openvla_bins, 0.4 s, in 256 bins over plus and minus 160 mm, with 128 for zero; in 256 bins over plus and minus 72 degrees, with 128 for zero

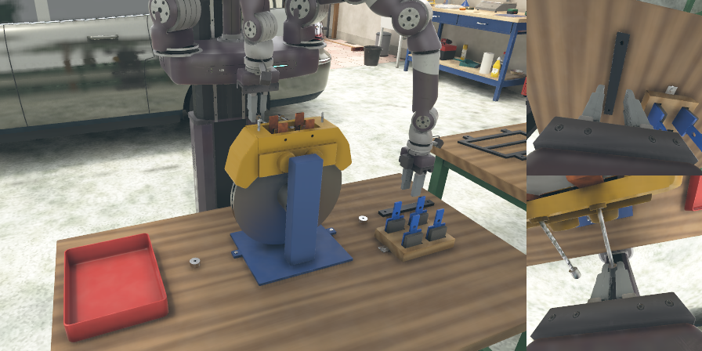R -18 -155 1075, -5 84 54, -93 17 -34, 12. L 448 40 1254, -1 89 45, 36 43 -83, 36. Base. Camera 1377, 1 -89 -46

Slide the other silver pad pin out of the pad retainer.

128 135 132 119 130 124 1 128 128 128 128 128 128 98 128 128 128
